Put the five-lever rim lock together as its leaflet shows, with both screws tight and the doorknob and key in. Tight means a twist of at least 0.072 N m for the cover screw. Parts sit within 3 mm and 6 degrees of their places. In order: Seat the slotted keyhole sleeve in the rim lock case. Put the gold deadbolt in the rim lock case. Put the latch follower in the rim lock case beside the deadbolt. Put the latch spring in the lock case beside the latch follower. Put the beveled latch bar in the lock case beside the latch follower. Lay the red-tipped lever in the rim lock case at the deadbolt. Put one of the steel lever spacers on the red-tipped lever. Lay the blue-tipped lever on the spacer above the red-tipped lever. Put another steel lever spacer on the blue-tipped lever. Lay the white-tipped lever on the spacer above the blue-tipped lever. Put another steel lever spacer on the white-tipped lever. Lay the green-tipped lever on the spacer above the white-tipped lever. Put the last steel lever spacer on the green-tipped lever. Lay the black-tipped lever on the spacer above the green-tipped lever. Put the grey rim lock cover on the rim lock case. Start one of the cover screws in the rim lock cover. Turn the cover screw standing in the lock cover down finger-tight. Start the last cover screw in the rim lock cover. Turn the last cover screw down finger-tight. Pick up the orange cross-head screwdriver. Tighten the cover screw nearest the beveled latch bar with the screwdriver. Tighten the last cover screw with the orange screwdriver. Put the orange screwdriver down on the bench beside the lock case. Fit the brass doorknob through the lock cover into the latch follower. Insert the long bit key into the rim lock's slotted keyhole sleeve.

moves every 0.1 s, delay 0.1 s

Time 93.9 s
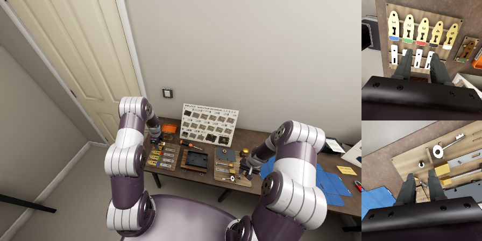C545 R598692326500600500408500538028e585568303 L460679371500600501519499598038e461565330

R499513498500501500500
R499516498500502500500
R499517498
R499517498501501500500
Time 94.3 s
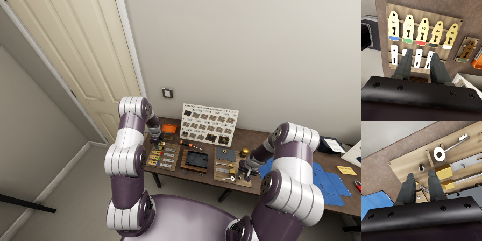C545 R598698326500600500408500540028e586574306 L460679371500600501519499598038e461565330

R498516497501501500500
R499514498
R500511499
R500506499
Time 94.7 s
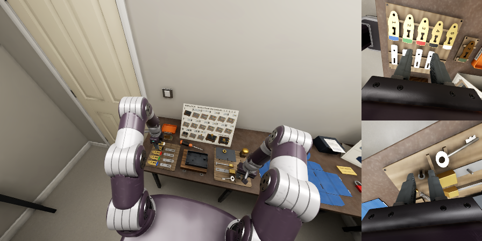C545 R598704325500600500409499541028e588578308 L460679371500600501519499598038e461565330

hold
hold
R499499499500500500472
hold
hold
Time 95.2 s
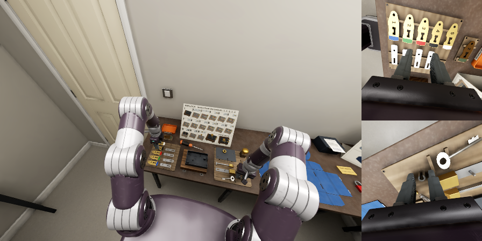C545 R598706325500600500409500541013e588580308 L460679371500600501519499598038e461565330

hold
hold
R500499499
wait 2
R500487499
R498474499
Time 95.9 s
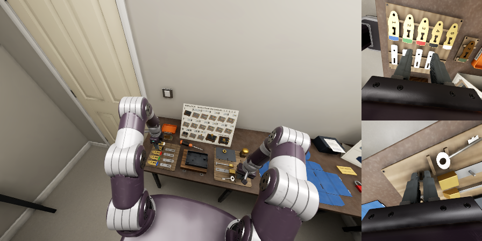C545 R598704325500600501409500541013e587578307 L460679371500600501519499598038e461565330

R489463501500499500500
R477460505500498500500
R460472511499496500500 L499499499
R447489515499495501500
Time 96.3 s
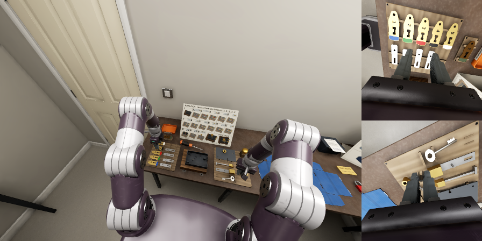C545 R589690328501600501408500538013e578566305 L460679371499600501519499598038e461565331

R441498517500494501500
R440500516500494501500
R440500515500494501500
R440500515500495502500
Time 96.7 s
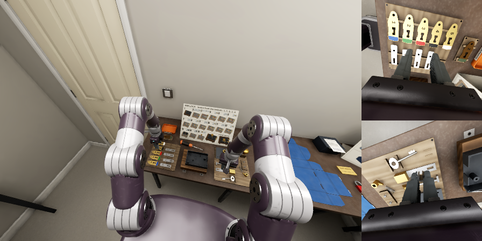C545 R564689335501600500405501530013e560566309 L460679371500600501519499598038e461565330

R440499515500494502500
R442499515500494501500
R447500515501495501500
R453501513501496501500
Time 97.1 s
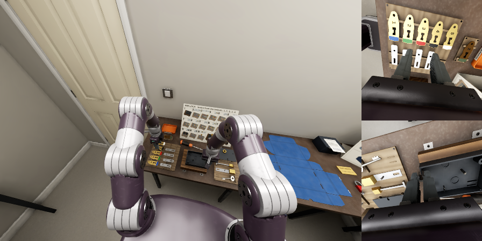C545 R540689342501600500403501522013e544568311 L461679371500600501519499598038e462565330

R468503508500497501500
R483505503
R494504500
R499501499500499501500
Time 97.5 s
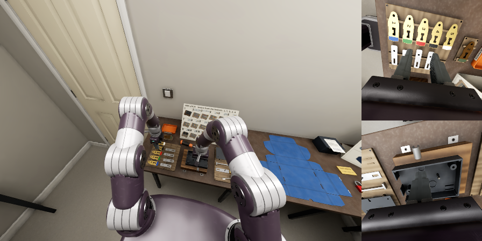C545 R531691345501600500402501520000e539571312 L461679371500600501519499598038e462565330

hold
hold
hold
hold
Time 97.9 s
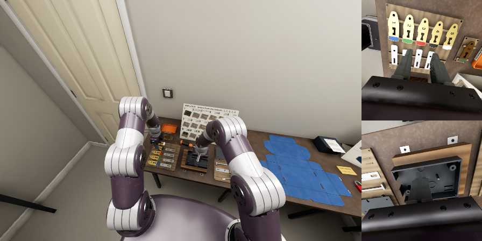C545 R531691345500600500402500519000e538571312 L461679371500600501519499598038e462565330

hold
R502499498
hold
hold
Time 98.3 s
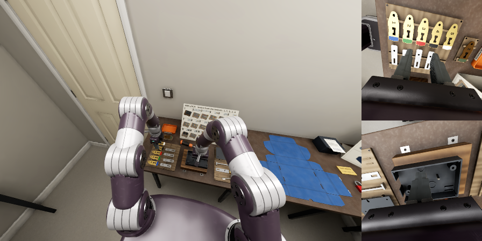C545 R531691345500600500402500519000e539571312 L461679371500600501519499598038e462565330

hold
R510499501500502500528 L490499499500494500508
R521498503500505500500 L478499498500487500500
R534495504500508500500 L464499495500478500500
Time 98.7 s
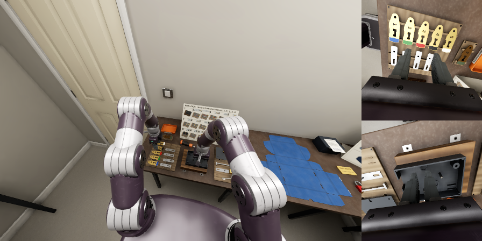C545 R535691346500600500403500522028e541571312 L456679371500600501510499599046e459565330

R545493504501510500500 L453500491499471500500
R551491503501511500500 L449504484498467500500
R553490500500511499500 L449508475496465500500
R553492497500512499500 L454511467495465500500
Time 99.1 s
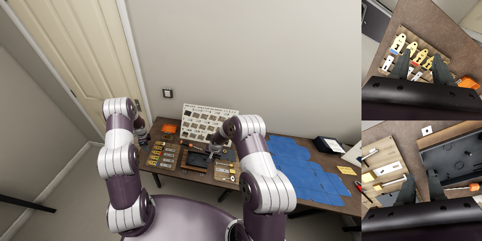C545 R556687347499600500407499537028e555568312 L435681364501600498464502593046e445566328

R554496495500512499500 L459513461493465500500
R554498491500512499500 L466515456492466500500
R553499488500511499500 L472517452491466499500
R552499485500511499500 L480518449490466499500
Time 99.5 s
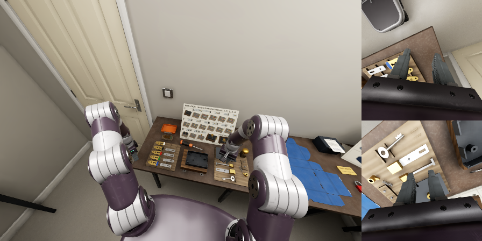C545 R575687345499600500414499551028e566568310 L421687349506599490427511568046e435568326

R552499483500512499500 L486519446488466499500
R550499480500512499500 L492519447488467499500
R549499477500511499500 L498520447489467499500
R548499474500511499500 L505522448489467500500
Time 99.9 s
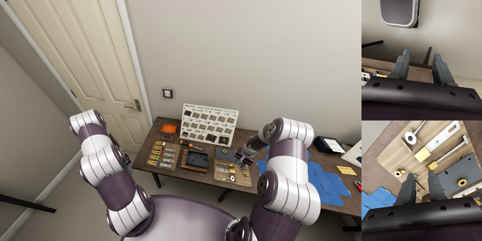C545 R599687336499600500426499567028e583568305 L415697324518596479403521515046e419576320

R547499471500512499500 L511524448488467500500
R544500469500512499500 L518527451487468501500
R543500467499512499500 L525529453487469501500
R541499464499512499500 L533530458488473502500
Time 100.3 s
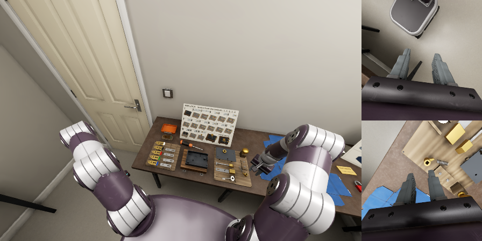C545 R618687324499600500438499579028e595568297 L422709304530592474409520464046e409587315

R539499462500512499500 L538531461489477502500
R536499460500511499500 L540530464490481502500
R534499457499512499500 L540530465490483503500
R531499455499512500500 L540529465491486502500
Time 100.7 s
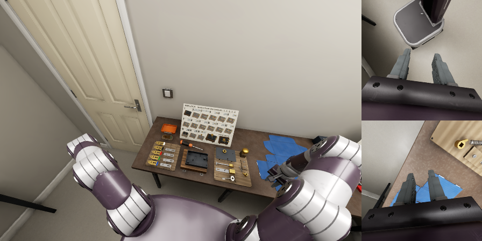C545 R633686307500600501453499588028e605568286 L439723288536588470424509435046e407604315

R529500454499512500500 L541528464493489501500
R526499453499511499500 L541526463495492501500
R523499451499511499500 L542524463496495500500
R520499449500512499500 L543521463497497499500
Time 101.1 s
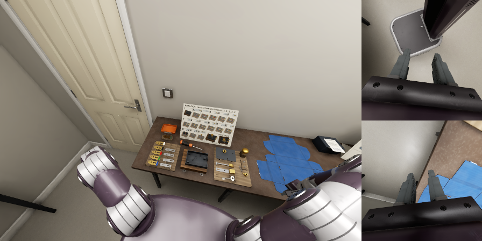C545 R644687287499600500469499595028e612568274 L457735273540585466433502426046e410625313

R517499448500512499500 L544518461497499498500
R514499448499512499500 L545514460497500497500
R511499451499511500500 L545511461497500496500
R507499462499509500500 L545506461497500496500
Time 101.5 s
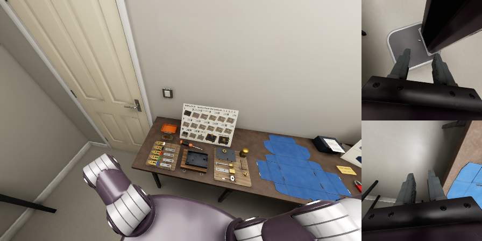C545 R651686266500600501486499599028e615568260 L477742256544582463434501425046e417643308

R504499473499506499500 L546501460496500495500
R502499486499503499500 L545495461495500494500
R500500495 L542491463494500493500
L532490471495500494500
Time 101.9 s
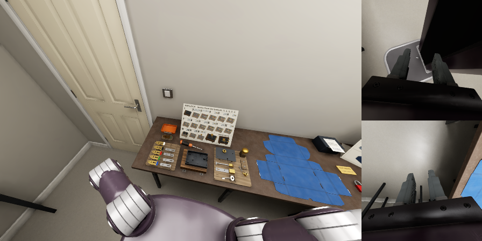C545 R652687259500600501492499600028e616568256 L497741240551574457434502425046e426656300

L521491481496500496500
L510494491
hold
hold
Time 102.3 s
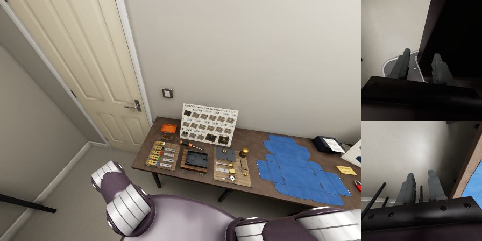C545 R652687259500600500491500600028e616568256 L503739234554571455434501424046e428659298

hold
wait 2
R498499501 L500500501
hold
hold
